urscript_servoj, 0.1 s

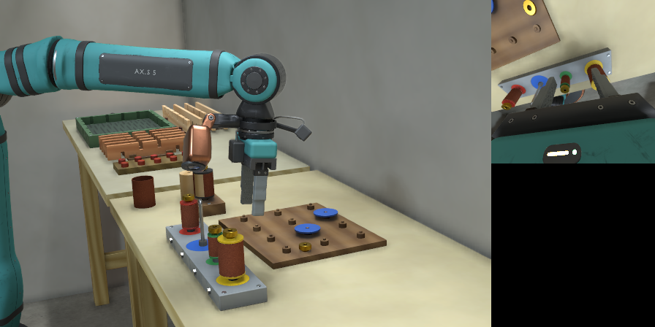R joints 23 -2 97 -3 90 153, 569 -232 144, -11 -1 -99, 6 -100 1, 67. Camera 338 -1430 517, 18 95 -24, 98 -19 -5
servoj([0.4073, -0.0306, 1.6977, -0.0547, 1.5676, 2.6740])
rq_move(99)

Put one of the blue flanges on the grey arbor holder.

servoj([0.2799, 0.0309, 1.6703, -0.0943, 1.5924, 2.5938])
